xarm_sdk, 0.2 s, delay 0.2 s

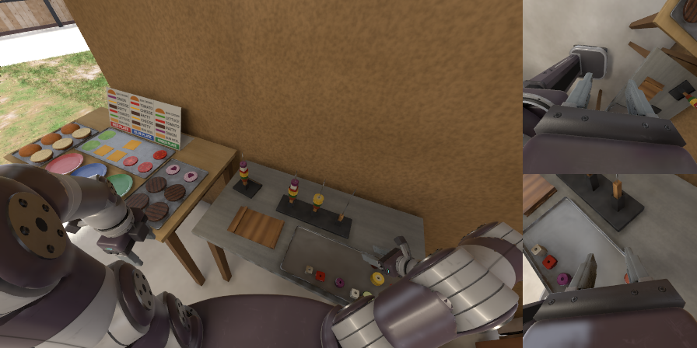R 350 -424 107, 61 35 -71, 51 -86 1, 52. L 244 310 382, 0 0 -100, 100 -9 0, 60. Base. Camera 21 -1 908, 68 1 -73, 1 -100 0
right.set_servo_cartesian([350.0, -423.7, 106.8, 178.9, -44.8, 31.4])
right.set_gripper_position(467)
left.set_servo_cartesian([244.5, 309.7, 382.3, -179.8, 0.2, 84.7])
left.set_gripper_position(542)
base.move(0.0, 0.0, 0.0)

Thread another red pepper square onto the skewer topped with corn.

right.set_servo_cartesian([274.8, -482.9, 83.8, 178.8, -44.2, 33.6])
left.set_servo_cartesian([244.2, 309.4, 382.4, -179.8, 0.1, 84.7])
base.move(0.0, -0.2, 0.0)
